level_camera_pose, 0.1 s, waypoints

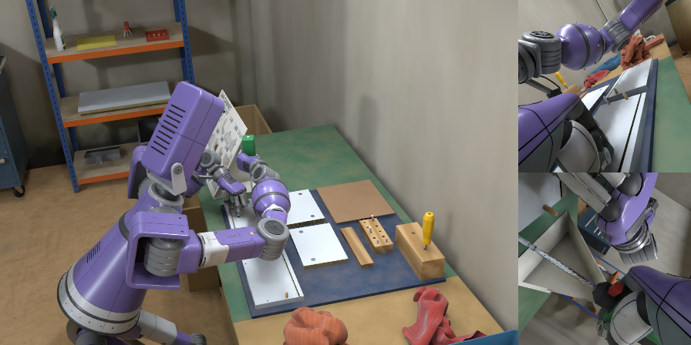R -77 976 1859, 31 7 95, -95 2 31, 0, tips 15 44 120, 20 56 120, 5 48 121, -11 53 119. L -143 1120 1709, 18 94 -30, -67 34 66, 0, tips 21 -44 80, 18 -47 124, 6 -44 74, -10 -40 66. Base. Camera 1999, -3 49 87, 100 6 0
R481744715531507595405502531000t500500500i500500500m500500500r500500500 L464780677518594470433534566000t500500500i500500500m500500500r500500500 B500500500

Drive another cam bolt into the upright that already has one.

R481745715532507595405503532000t503534479i500486495m499492496r499497499 L464782677517594470433533566000t499500500i501510496
